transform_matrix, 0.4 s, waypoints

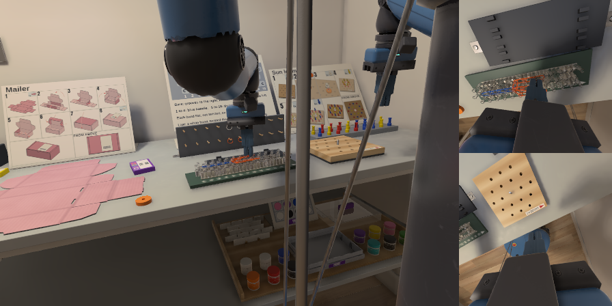R 434 -187 163, 14 0 -99, 0 -100 0, 2. L 436 152 57, 0 0 -100, -8 -100 0, 1. Base. Camera -223 172 250, 96 4 -28, 2 -100 -8
right matrix: 0.990 0.003 0.140 0.434 0.004 -1.000 -0.002 -0.187 0.140 0.002 -0.990 0.163; gripper: 0.002
left matrix: 0.997 -0.082 -0.004 0.436 -0.082 -0.997 -0.004 0.152 -0.004 0.005 -1.000 0.057; gripper: 0.001
base: 0.000 0.000 0.000

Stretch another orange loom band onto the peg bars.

right matrix: 0.990 0.003 0.141 0.435 0.004 -1.000 -0.001 -0.187 0.141 0.002 -0.990 0.163; gripper: 0.006
left matrix: 0.783 -0.622 -0.005 0.433 -0.622 -0.783 0.000 0.144 -0.004 0.003 -1.000 0.056; gripper: 0.005
